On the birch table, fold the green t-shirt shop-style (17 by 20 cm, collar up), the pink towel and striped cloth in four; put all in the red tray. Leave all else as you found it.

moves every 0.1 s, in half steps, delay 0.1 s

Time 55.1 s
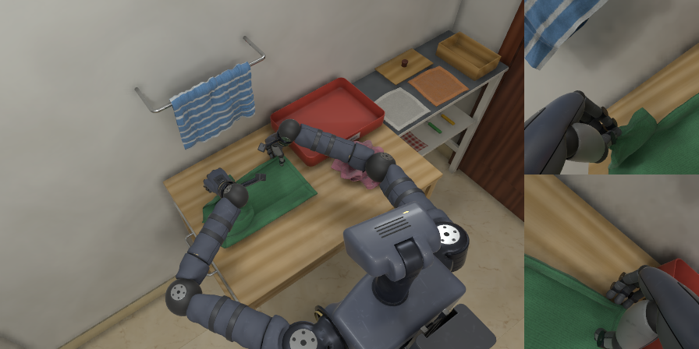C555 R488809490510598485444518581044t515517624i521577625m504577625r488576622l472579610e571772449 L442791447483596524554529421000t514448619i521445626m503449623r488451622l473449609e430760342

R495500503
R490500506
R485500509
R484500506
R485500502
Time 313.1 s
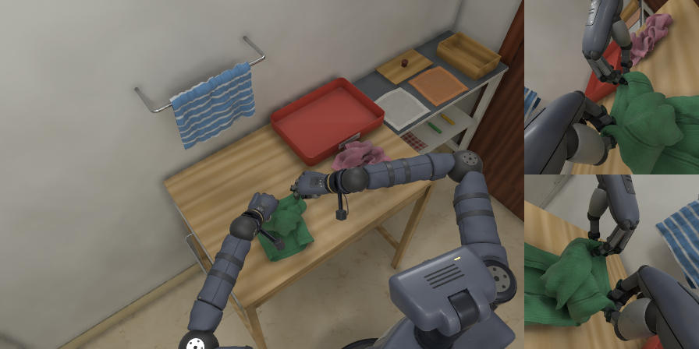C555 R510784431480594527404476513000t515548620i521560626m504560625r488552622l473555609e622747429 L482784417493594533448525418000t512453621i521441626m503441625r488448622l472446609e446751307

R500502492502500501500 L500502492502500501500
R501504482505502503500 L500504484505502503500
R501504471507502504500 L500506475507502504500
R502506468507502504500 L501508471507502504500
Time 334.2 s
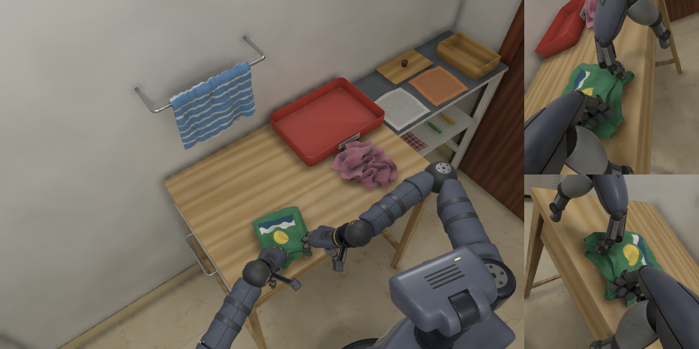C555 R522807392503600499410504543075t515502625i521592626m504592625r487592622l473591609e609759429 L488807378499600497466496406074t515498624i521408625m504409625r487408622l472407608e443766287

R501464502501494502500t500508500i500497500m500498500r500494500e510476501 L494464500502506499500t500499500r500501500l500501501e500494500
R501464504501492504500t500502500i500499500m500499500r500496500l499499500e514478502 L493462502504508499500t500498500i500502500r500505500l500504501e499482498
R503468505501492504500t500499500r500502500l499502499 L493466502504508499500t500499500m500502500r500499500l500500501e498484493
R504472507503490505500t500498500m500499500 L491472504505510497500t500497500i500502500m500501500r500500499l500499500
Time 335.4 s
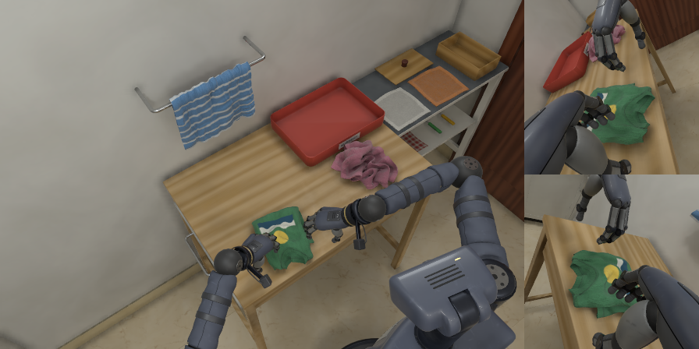C555 R524791402487599502402487514063t515509625i521586626m504587625r487588622l472591609e629756429 L479791383509599509438513422061t515491625i521415625m504415625r487414622l472413609e443765287

R507494537501480513500 L475494518508520492500t500499500i500501500m500501500
R505496535499480510500m500499500l500499500 L475496516508520494500t500498500i500502500
R506496531499482510500 L475498516508518494500t500500499i501500500m500501500
R505498528500484508500 L478498515508516494500t500501500i500499500
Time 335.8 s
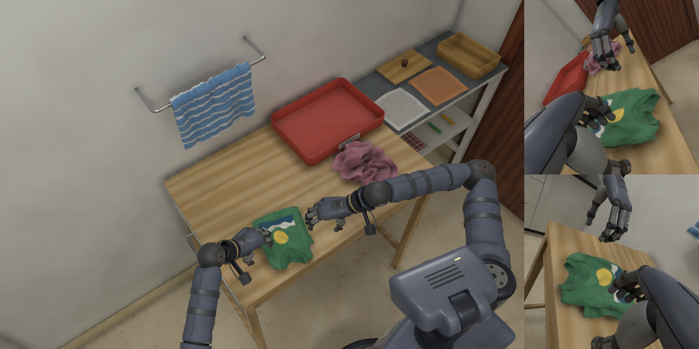C555 R525790409479598499402479500065t515507625i521587626m504587625r487587622l472589609e637758428 L474790387516598513429521433058t515489624i521417625m504416625r487416622l472413609e443768291

R506500526500486508500 L482498514507514496500t500501500i500499500
R504498524500488508500t500502500i500499500 L484498512505512495500
R503500519500490506500t500507500i500497500m500498500 L487500511505512495500
R502500515501492504500t500502500i500499500m500499500 L488500507
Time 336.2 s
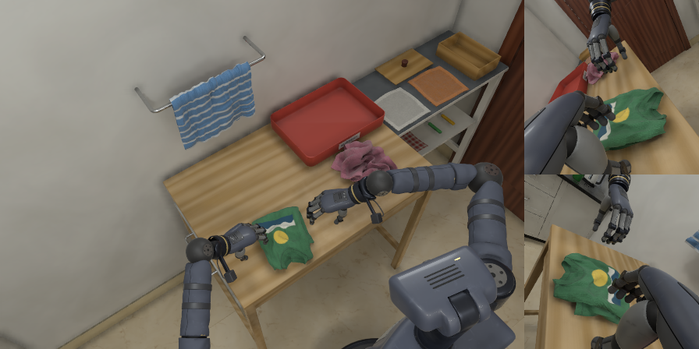C555 R526790414474596497404473491062t515509625i521586626m504586625r487587622l472589609e640760427 L470790390522596516423527442059t515490624i521416625m504416625r487416622l472413609e444770295

Rt500498500i500501500m500501500 L495502503502504501500
R501500502m500501500 L499500502500502500500
L500500500
Rt500499500
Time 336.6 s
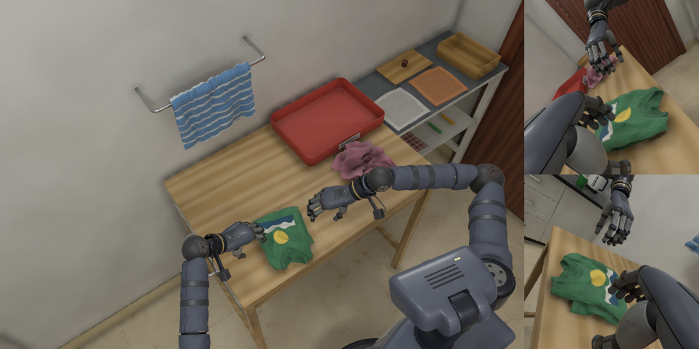C555 R526790415473596497404472489064t515508625i521586626m504586625r487587622l472589609e641761427 L470790391523596516422528444059t515490624i521416625m504416625r487416622l472413609e444770297

R496502499t500502500i500499500m500499500r500498500l500499500 L501500502t500497500i500502500r500501500l500502500
R486504496501496498500t501509500i500495500m500497500 L508504508499502502500t500492500i500504500m500502500
R479506494501494498500t500501500i500499500m500499500r500497500l500498500 L514506516499504504500t500497500i500502500m500501500r500502500l500502500e502492517
R472508495501492498500t501512499i500493500m500496500 L519510522497506503500t500489499i500506500m500504500
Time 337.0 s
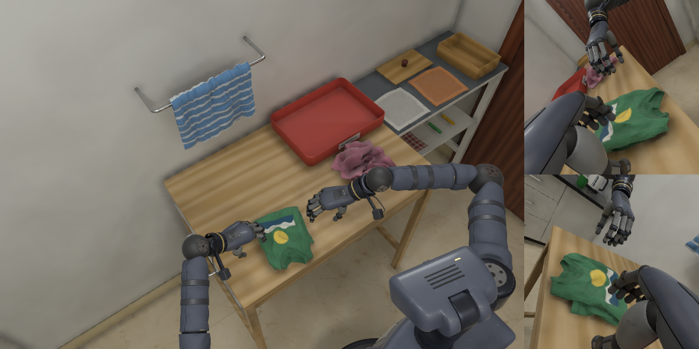C555 R524791415474596497404473487057t515512625i521583626m504584625r487585622l472587609e638761427 L471791393521596515421526444052t515485624i521419625m504417625r487417622l472415609e444770299

R468512496501490496500t500499500i500499500m500498500r500498500l500497500 L523512525497506503500t500501500i500501500m500502500r500503500l500502500
R463518492501488496500t500507500i500496500m500498500r500498500 L526518526497506503500m500502500r500502500
R463522492501490496500t499497500i500500499m500498500r500497500l500497500e453502506 L524520525499506504500i500499500m500501500r500502500l500502500
R469526494501490496500 L523526523499506502500t500502500
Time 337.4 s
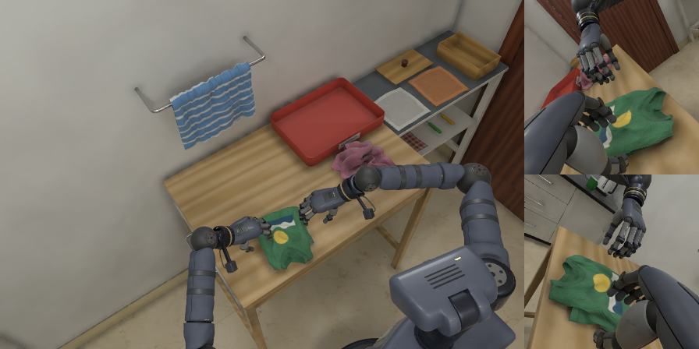C555 R517794414476597495405476480050t515516625i521580626m504582625r487583622l473585609e629762429 L476794397520597513418524447050t515485624i521421625m504419625r487419622l472417609e446770305

R476528496501492498500i500501500 L516530517499506502500m500501500
R486534496 L510534511
R494536498 L505534505
R500536500500500500500 L502536501
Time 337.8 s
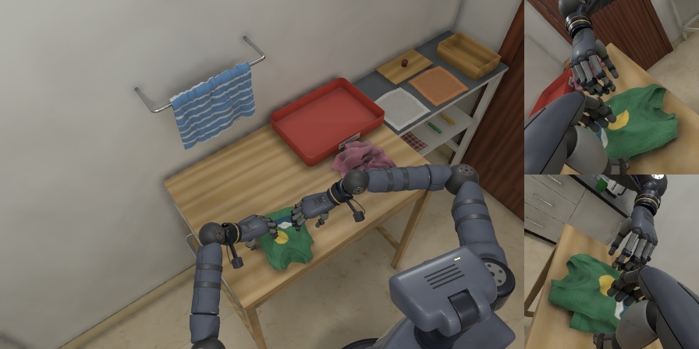C555 R513800413478597494406477476053t515513624i521581625m504581625r487581622l473583609e625765429 L479800400519597512417522450050t515486624i521421625m504420625r487420622l472418609e447773308

R500534500 L501534498
R500532500 L501532498
R500528500 L500528500
R500524500 L500522500
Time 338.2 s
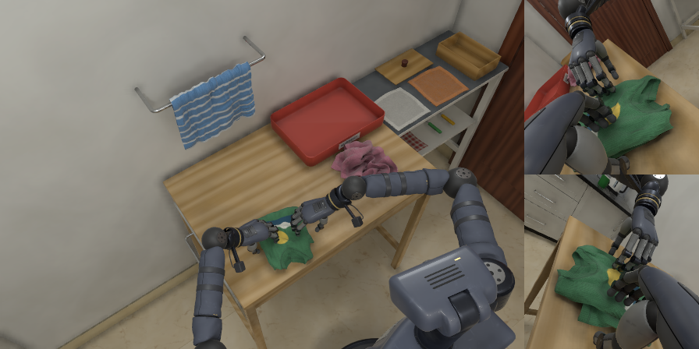C555 R513808413478597494406477476053t515513624i521581625m504581625r487581622l473583609e625769429 L479807400519597512417523450050t515486624i521421625m504420625r487420622l472418609e448777308

R500518500 L500516500
L500508500
hold
hold
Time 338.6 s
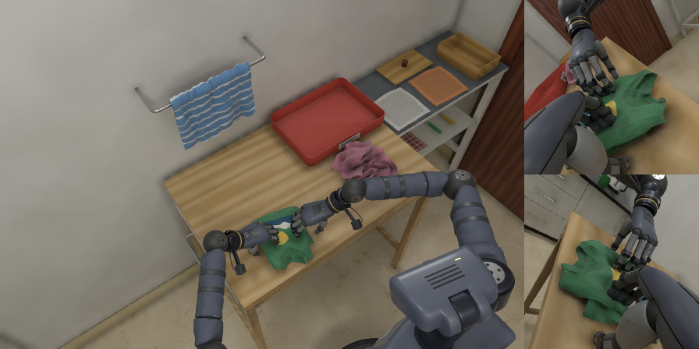C555 R513810413478597495406477476053t515513624i521581625m504581625r487581622l473583609e625770429 L479810400519597512417523450050t515486624i521421625m504420625r487420622l472418609e448778307

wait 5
R500506500t500501500i500499500r500496500l500496500 L500504500t500498500i500501500r500505500l500505500
R498508499t501508500i500496500m500498500r500494500l500494500 L500506500t501490499i500505500m500503500r500506500l500506500
Rt502522496i499489499m500494499l500495500 L501506502501500498500t502476496i500512499m500506499
R498508499499500502500t502528494i499486498m500492499 L501506502501500496500t502472493i500515497m500508498r500504500l500503500e499498498
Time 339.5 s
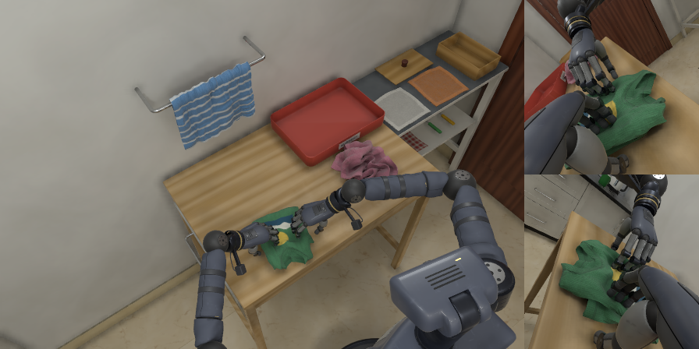C555 R513811413478597495406478476042t516521624i521577625m504579625r487577622l473578609e625770429 L479811400520597512417523450037t516476623i521425625m504423625r487425622l472424609e448778307

R496504499499500504500t503534488i499480495m500488497r500495500l500496500 L499502502502500494500t503468488i499520495m500512497r500505500l500504500
R498500499498500506500t502522492i500484496m500489498r500493500l500493500 L500500500503500495500t501483494i499513497m500511498r500507500l500507500
R500500500498500506500t500505499i500491498m500492499r500492500l500492500 L502502501503500495500t500498501i500506500m500507500r500508500l500507500
R500502500498500506500t499492505i500497501m500496501r500493500l500493500 L500502500503500495500t499504504r500507500l501507500
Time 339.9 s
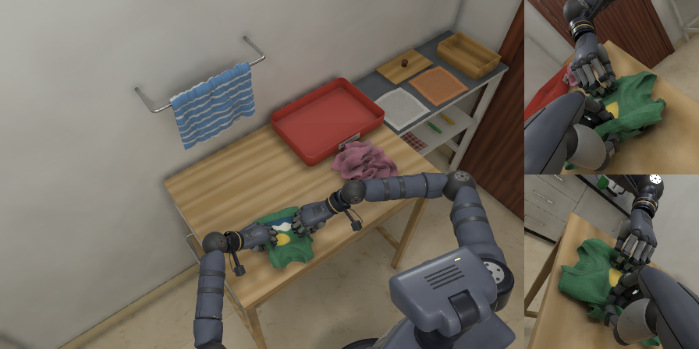C555 R512811413475597494406474476003t518548617i520564623m504568623r487570622l473571609e625771428 L480811401523596514418527450004t517454617i520437623m504433623r487431622l472430609e448778307

R500502500498500508500t498486506i500500501m500498501r500494500l500494500e511500499 L500502500503500495500t499507504i500503500m500503501r500507500l501505500
R500502500498500508500i500501501r500495500e509502498 L502502501504500493500t499506503l500504500
R500500500498500508500t499491503i501502501r500498500l500499500 L502502501504500493500t499506502i500500501m500501501r500502500l500501500
R498502499498500508500t499492503m500499501r500501499l500502500 L501502502504500491500t499510503i500495502m500498501r500499500l500499500
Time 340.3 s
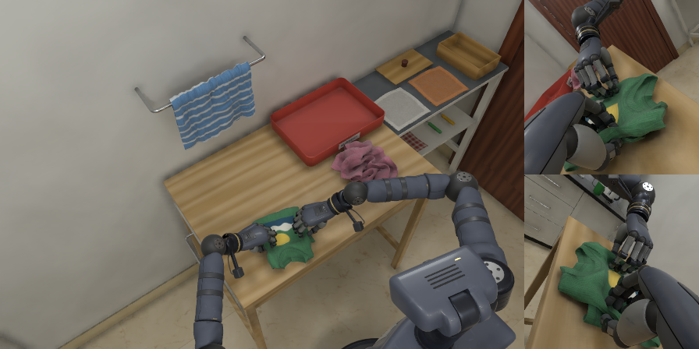C555 R512811413469595493408468477015t516535622i521564624m504567624r487564622l472566609e627772428 L480811401528594517419533451009t516462622i521439624m504436624r487437622l472436609e449780306

R498502499497500510500t500500501m500500501r500499499l500499500 L499502502507500489500t499511503i501496502m500500501r500497500l500497500
R498502499497500512500t501509498i500496499m500498499r500498500 L502502501507500489500t500506502i500500501m500503501r500500499l500501500
R498504499495500513500t502522492i499489497m500494498r500497500l500497500 L500502500507500487500t501492498i500505498m500502499r500504500l500504500
R498504499494500515500t504530485i499483494m500491496r500497500l500498500 L500504500508500484500t502478493i499513496m500506498r500506500l500505500
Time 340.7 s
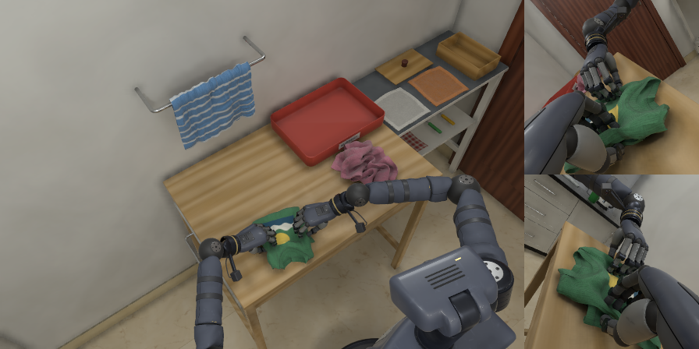C555 R511811412460591490412459478004t516544620i521561624m504564624r487563622l472564609e629775427 L480811401537590522423543454012t516465623i521439625m504437625r487438622l472437609e449783305

R499504502495500517500t504529483i499482493m501490496l500498500 L501506502511500482500t504466484i499519493m501509496l500504500
R500502500495500519500m501491497r500498500l500498500 L502504501513500481500t504468482i499518492m501510496
R502504501494500521500t504526484i499481493m501491497r500498500 L500504500510500484500t505470482i499520491m500509496r500502500l500502500
R502504501495500519500t504527484i499480492m500490497r500497500l500498500 L498502499505500489500i500521491m500509496r500502500
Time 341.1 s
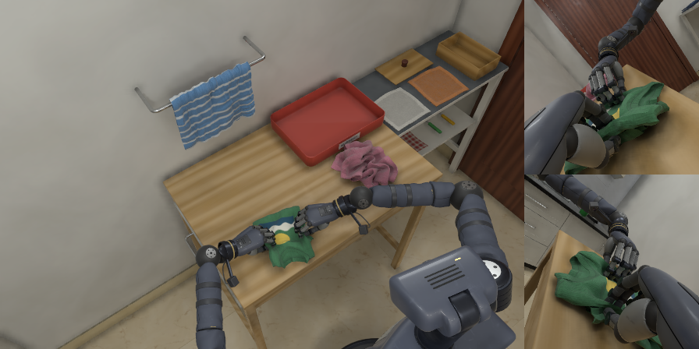C555 R510811412449585487418448479001t516546620i520562624m505562624r487561622l472562609e633782424 L481811401547583529428555457001t515456621i518440624m504440624r487441622l472440609e451788303

R499502502496500514500i500479492l500498500 Lt506470482l500502500
R499502502m500489496r500497500l500498500 L500502500501498498500t506471483m501509497r500502500
Rt504525485i500480492l500498500 Lt504472484r500502500l500502500
Rt503527485i497479492r500497499 L500502500500500500500t504471483i498522491m500510496
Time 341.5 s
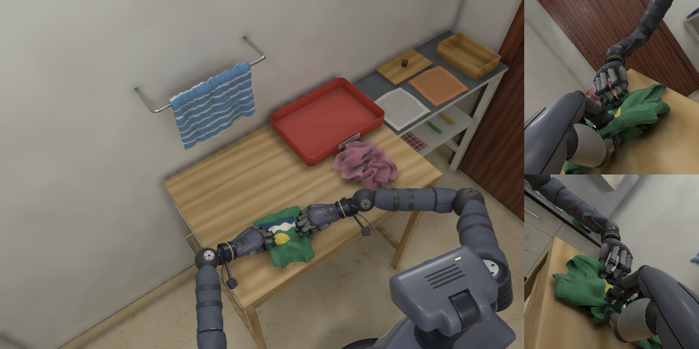C555 R510811412444582486421442480000t516546620i522561625m504562624r487559622l472560609e635786423 L481811401549582530430557457000t517455621i522440625m504440624r487443622l472442609e451789303

Rt504528483i497479491m501489495 Lt504470482i498523491m500511496r500502500l500502500
Rt504529483i498478491m501488496l500499500 Lt505469481i499524490
Rt505529482i499477490r501497500 Li503525490
Rm500488495 Lt506468480m501511495r500502499l500501500
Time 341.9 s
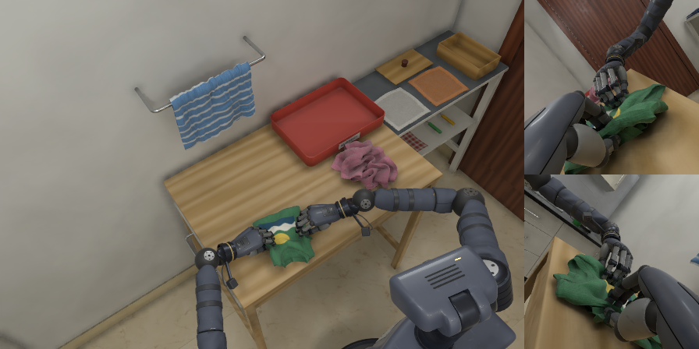C555 R510811412444582486421442480000t515546620i519562625m504562625r487559622l472559609e635786423 L481811401549582530430557458000t517455621i523440625m503441625r487445622l472444609e451789303

Rt506530481i501476490m500487494l500499500
Li499525489
Lt505467480m501511495
Rm501487495 Lr500502500l501501500
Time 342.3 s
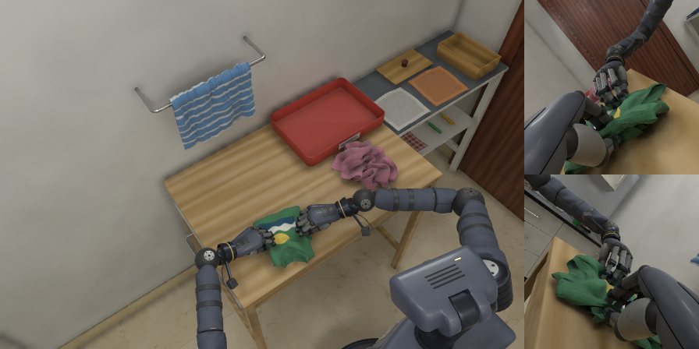C555 R510811412444582486421442480000t516546621i521561625m504561625r488558622l472558609e635786423 L481811401549582530430557458000t516455621i522440626m504441625r487446622l472445609e451789303

Lm501512495
Li498526489
Rr500497499l500499500 Li498526488l500501500
Lt505467479
Lt505466479i500527488m501512494r501502500
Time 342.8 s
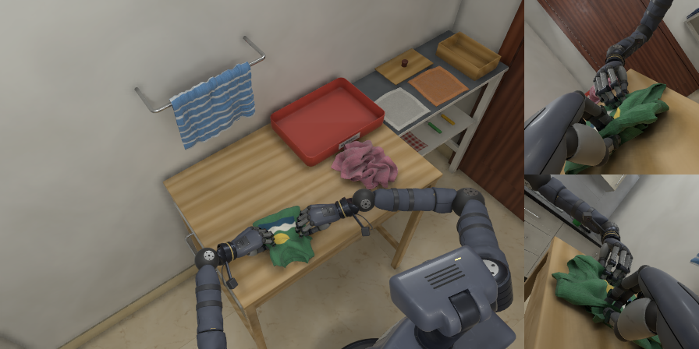C555 R510811412444582486421442480000t516546621i521561625m504561625r487557622l472557609e635786423 L481811401549582530430557458000t516455622i520440626m504442625r487447622l472447609e451789303

hold
hold
Lr500502499l500501500
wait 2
R500498500 L500496500
R500492500 L500490500
R500484500 L500484500m501513494
R500480500 L500480500
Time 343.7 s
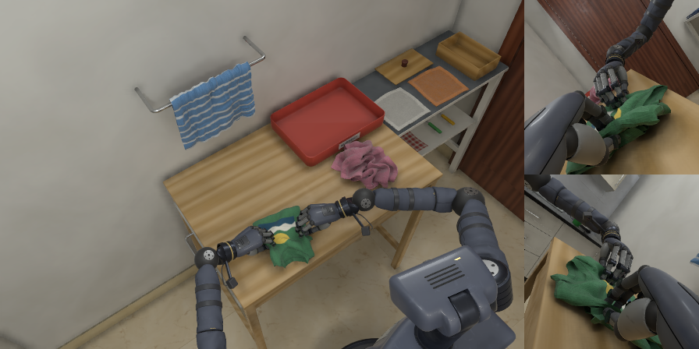C555 R510810412444582486421442480000t516546621i521561625m504561625r487557622l472557609e635785423 L481809401549582529430557458000t516455622i520440626m504442625r487448622l472447609e451789303

R500474500t505531481 L500476500
R500474500 L500474500
R500474500 L500474500
R501476498i498476490e502480507 L500476500
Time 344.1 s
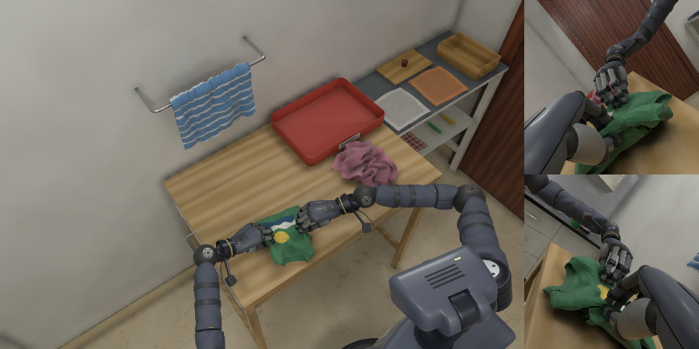C555 R510804412444582486421442480000t516546621i522561625m504561626r487556622l472557609e635782424 L481804402549582529430557458000t516455622i520440626m504442625r487448622l472447609e450787303

R501482498 L500480500
R500486500t504531480m500486494 L500486500e494486498
Rt504531481i490481492r500497500l500499500 L500492500e496490499
Rt505530481i490485493m501486494l500498500
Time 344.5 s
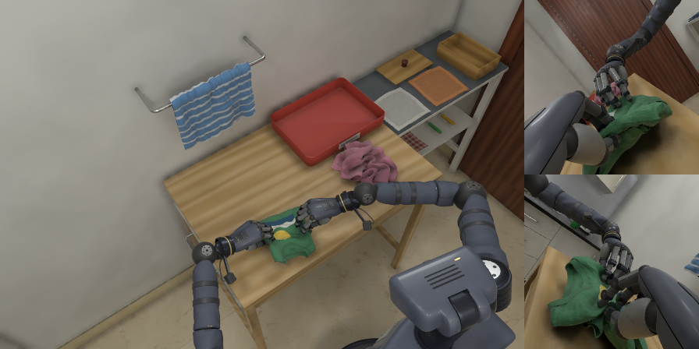C555 R510801412444582486421442480000t514549620i525556625m502561626r487555622l472556609e635779425 L481801402549582529430557457000t516455622i520440626m504442625r487448622l472447609e449785303

R500500500i492483492
Rt508530481i497479490m502485493
Rr500498499
hold
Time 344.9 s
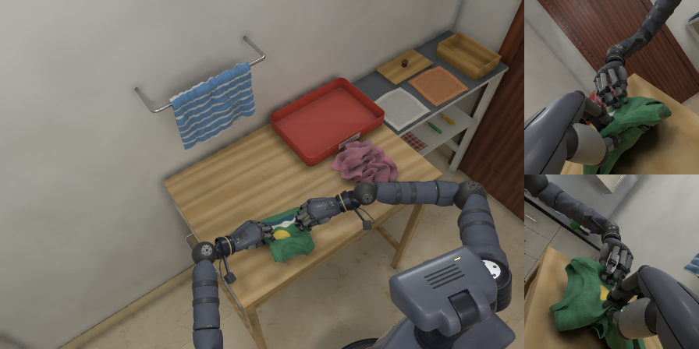C555 R510801412444582486421442480000t510549620i519557625m501562626r487555622l472555609e635780425 L481801402549582529430557458000t516455622i520440626m504442625r487448622l472447609e449785303

Rm503484493
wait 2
R500492500 L500494500
R500486500 L500486500
R500478500 L501478498
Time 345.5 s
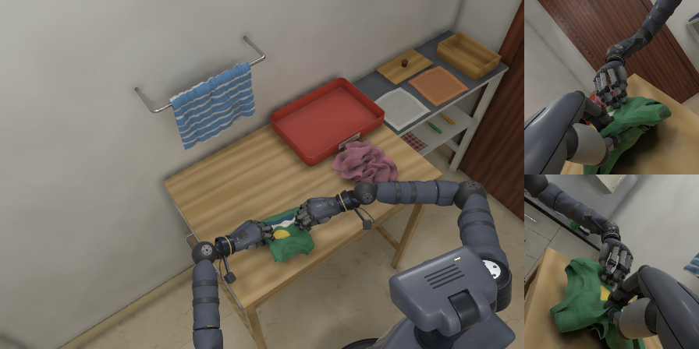C555 R510800412444582486421442480000t509549620i519557625m502562627r487555622l472555609e634779425 L481800402549582529430557458000t516455622i520440626m504442625r487448622l472447609e449785303

R502476501 L501474498
R502468501 L500468500
R500464500 L500464500
R501460498 L500462500
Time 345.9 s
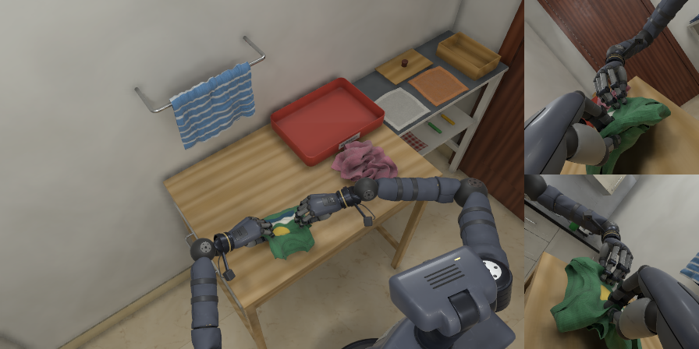C555 R510794412444582486421442480000t509549620i519557625m502562627r487555622l472555609e634776426 L481793402549582529430557458000t516455622i520440626m504442625r487448622l472447609e449782304

R501458498 L500460500
R500460500 L500458500
R500462500 L500462500
R500468500 L500466500e495480503
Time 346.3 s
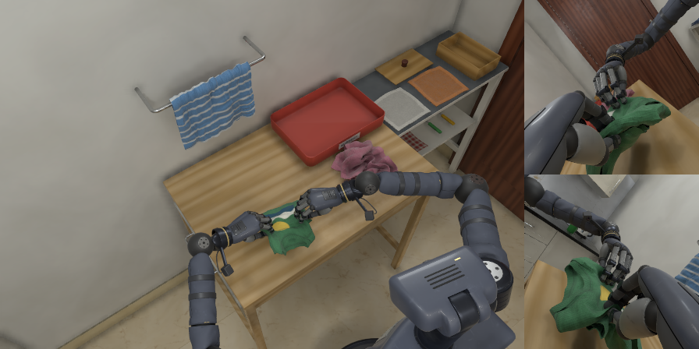C555 R510785412444582486421442480000t509549620i519557625m502562627r487555622l472555609e634772427 L481785402549582530430557457000t516455622i520440626m504442625r487448622l472447609e448779305

R500472500 L500472500
R500478500 L501478498
R500482500e501486502 L501484498
R500490500 L500490500
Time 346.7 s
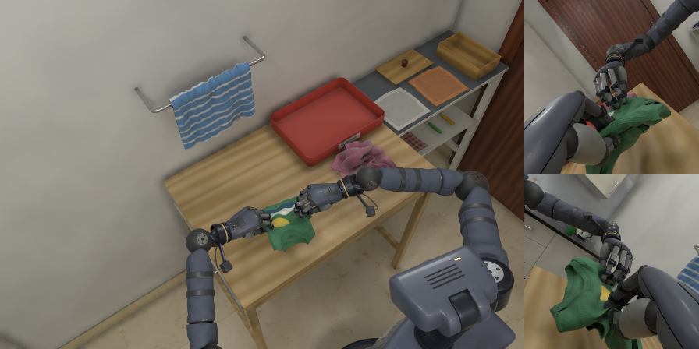C555 R510780412444582486421442480000t509549620i519557625m502562627r487555622l472555609e633769427 L481780401549582529430557457000t516455622i520440626m504442625r487448622l472447609e447776305

hold
hold
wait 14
B500500499
B501500493
